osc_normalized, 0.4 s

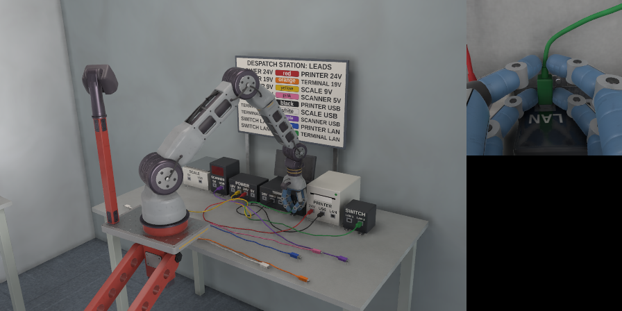R 757 -272 848, 0 1 -100, 9 100 1, 3, tips 18 -9 147, 18 10 147, -18 14 149, -18 -13 148. Base. Camera -838 -1025 1661, 80 52 -31, 54 -84 -4

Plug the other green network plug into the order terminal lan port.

[-0.003, 0.003, -0.003, 0.003, 0.006, -0.001, 0.94, 0.000, 0.000, 0.000, 0.000, 0.000, 0.000, 0.000, -0.043, -0.029, 0.000, 0.033, -0.018, 0.000, 0.000, 0.000]
